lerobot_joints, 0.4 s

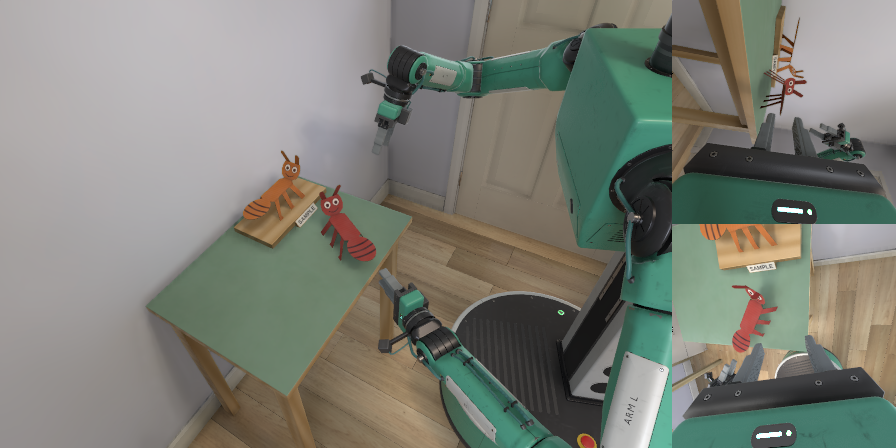R joints 46 46 -40 124 -115 100 71, 527 -210 908, 26 20 -94, -20 -95 -26, 61. L joints 7 46 -52 110 35 13 -92, 480 94 739, 63 -78 0, 0 0 100, 26. Torso joints 564. Camera 414 712 1543, 19 -69 -70, -98 -20 -7
{"right_j1.pos": 46.5, "right_j2.pos": 45.9, "right_j3.pos": -39.6, "right_j4.pos": 123.5, "right_j5.pos": -114.9, "right_j6.pos": 99.9, "right_j7.pos": 71.4, "right_grip.pos": 55, "left_j1.pos": 7.0, "left_j2.pos": 46.3, "left_j3.pos": -52.3, "left_j4.pos": 110.3, "left_j5.pos": 35.0, "left_j6.pos": 12.9, "left_j7.pos": -92.0, "left_grip.pos": 24, "t1.pos": 564.5}

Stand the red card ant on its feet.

{"right_j1.pos": 46.5, "right_j2.pos": 45.9, "right_j3.pos": -39.6, "right_j4.pos": 123.5, "right_j5.pos": -115.0, "right_j6.pos": 99.9, "right_j7.pos": 71.4, "right_grip.pos": 55, "left_j1.pos": 6.2, "left_j2.pos": 47.5, "left_j3.pos": -52.1, "left_j4.pos": 110.8, "left_j5.pos": 34.9, "left_j6.pos": 14.0, "left_j7.pos": -91.7, "left_grip.pos": 60, "t1.pos": 564.5}
